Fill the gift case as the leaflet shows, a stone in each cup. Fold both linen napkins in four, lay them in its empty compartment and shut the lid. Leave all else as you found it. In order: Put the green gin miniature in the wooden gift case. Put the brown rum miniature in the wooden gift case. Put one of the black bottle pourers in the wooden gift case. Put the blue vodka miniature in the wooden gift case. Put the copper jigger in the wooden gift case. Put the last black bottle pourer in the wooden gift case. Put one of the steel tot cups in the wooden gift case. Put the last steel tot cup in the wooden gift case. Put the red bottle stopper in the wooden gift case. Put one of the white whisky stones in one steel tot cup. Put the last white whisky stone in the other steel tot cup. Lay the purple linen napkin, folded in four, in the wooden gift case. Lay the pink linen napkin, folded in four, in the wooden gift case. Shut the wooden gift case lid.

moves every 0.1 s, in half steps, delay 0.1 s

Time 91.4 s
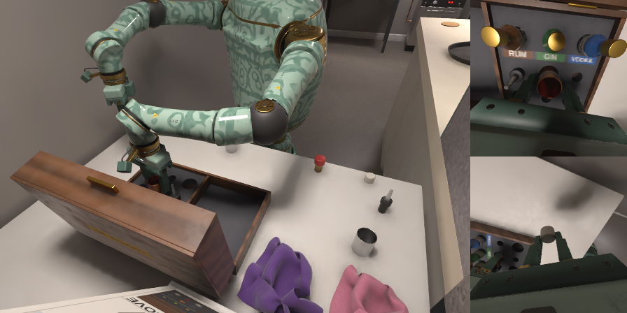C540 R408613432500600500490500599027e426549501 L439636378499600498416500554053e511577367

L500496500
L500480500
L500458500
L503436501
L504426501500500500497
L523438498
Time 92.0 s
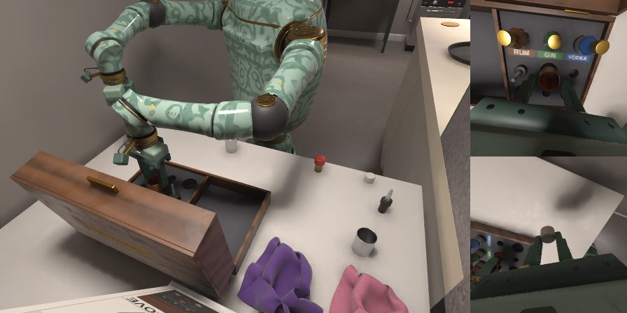C540 R408613432500600500490500599027e426549501 L439628378498600498416500554053e511573367

L543458495499500498497
L565480491
L578494491
L584498491
L584500491503500497500
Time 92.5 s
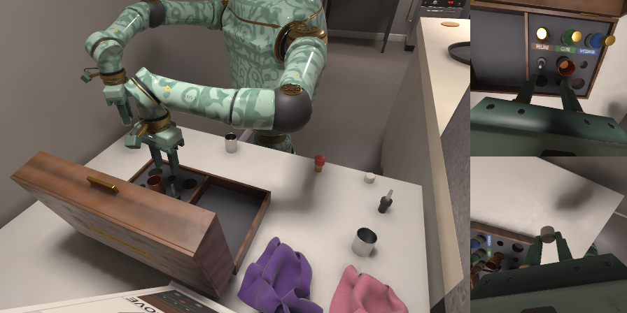C540 R408613432500600500490500599027e426549501 L452618376498600497416500554047e523567362

L586500490
L586500490
L584500491
L584500491
L586502490
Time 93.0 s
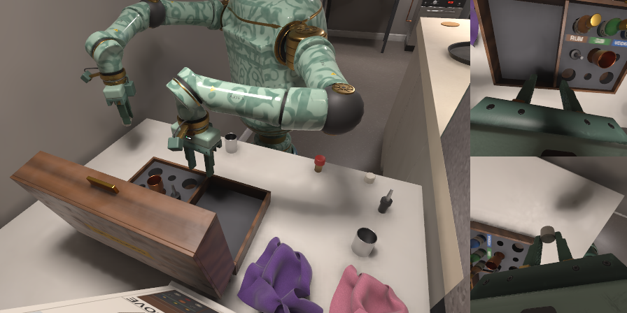C540 R408613432500600500490500599027e426549501 L474617374499600499416500554047e545566359

L583502489
L574500492
L561498493501500497500
L547500494
L535500496
